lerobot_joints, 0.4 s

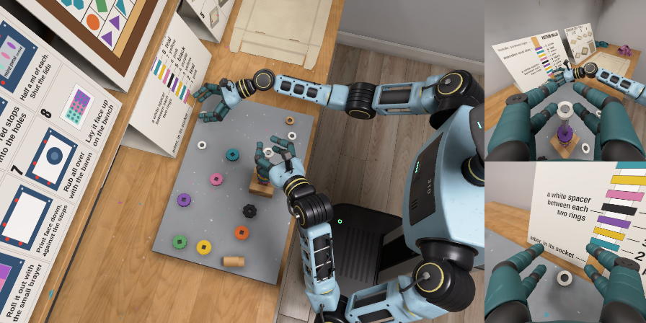R joints 40 9 -7 52 62 -38 33, 749 -183 78, 80 47 -37, 50 -86 0, 60, tips 19 -38 131, 19 38 131, -19 38 131, -19 -38 131. L joints 35 27 -30 128 46 -67 100, 499 1 300, 60 -71 -38, -76 -65 0, 21, tips 19 19 131, 19 -18 131, -19 -19 131, -19 20 131. Torso joints 685. Base. Camera 463 433 1264, 9 -37 -93, -97 -26 1
{"right_j1.pos": 39.9, "right_j2.pos": 9.2, "right_j3.pos": -6.6, "right_j4.pos": 51.8, "right_j5.pos": 62.1, "right_j6.pos": -37.7, "right_j7.pos": 33.2, "right_grip.pos": 53, "right_thumb_x.pos": 18.6, "right_thumb_y.pos": -38.1, "right_thumb_z.pos": 131.1, "right_index_x.pos": 18.6, "right_index_y.pos": 37.8, "right_index_z.pos": 131.1, "right_middle_x.pos": -18.6, "right_middle_y.pos": 37.7, "right_middle_z.pos": 130.7, "right_ring_x.pos": -18.6, "right_ring_y.pos": -38.2, "right_ring_z.pos": 131.3, "left_j1.pos": 35.2, "left_j2.pos": 26.7, "left_j3.pos": -30.2, "left_j4.pos": 128.4, "left_j5.pos": 45.7, "left_j6.pos": -67.5, "left_j7.pos": 99.5, "left_grip.pos": 19, "left_thumb_x.pos": 18.6, "left_thumb_y.pos": 18.6, "left_thumb_z.pos": 131.3, "left_index_x.pos": 18.6, "left_index_y.pos": -18.5, "left_index_z.pos": 131.2, "left_middle_x.pos": -18.6, "left_middle_y.pos": -19.0, "left_middle_z.pos": 131.2, "left_ring_x.pos": -18.6, "left_ring_y.pos": 19.5, "left_ring_z.pos": 131.4, "t1.pos": 685.5, "forward.pos": 0.0, "left.pos": 0.0, "turn_left.pos": 0.0}

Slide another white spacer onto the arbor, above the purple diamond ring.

{"right_j1.pos": 39.8, "right_j2.pos": 9.2, "right_j3.pos": -6.6, "right_j4.pos": 51.8, "right_j5.pos": 62.1, "right_j6.pos": -37.7, "right_j7.pos": 33.3, "right_grip.pos": 54, "right_thumb_x.pos": 18.6, "right_thumb_y.pos": -38.2, "right_thumb_z.pos": 131.1, "right_index_x.pos": 18.6, "right_index_y.pos": 37.7, "right_index_z.pos": 131.0, "right_middle_x.pos": -18.6, "right_middle_y.pos": 37.9, "right_middle_z.pos": 130.7, "right_ring_x.pos": -18.6, "right_ring_y.pos": -38.4, "right_ring_z.pos": 131.3, "left_j1.pos": 30.4, "left_j2.pos": 27.6, "left_j3.pos": -31.4, "left_j4.pos": 128.2, "left_j5.pos": 43.3, "left_j6.pos": -63.0, "left_j7.pos": 97.5, "left_grip.pos": 19, "left_thumb_x.pos": 18.6, "left_thumb_y.pos": 18.8, "left_thumb_z.pos": 131.3, "left_index_x.pos": 18.6, "left_index_y.pos": -18.7, "left_index_z.pos": 131.2, "left_middle_x.pos": -18.6, "left_middle_y.pos": -13.4, "left_middle_z.pos": 129.2, "left_ring_x.pos": -18.6, "left_ring_y.pos": 11.5, "left_ring_z.pos": 128.4, "t1.pos": 685.5, "forward.pos": 0.0, "left.pos": -0.2, "turn_left.pos": 0.0}
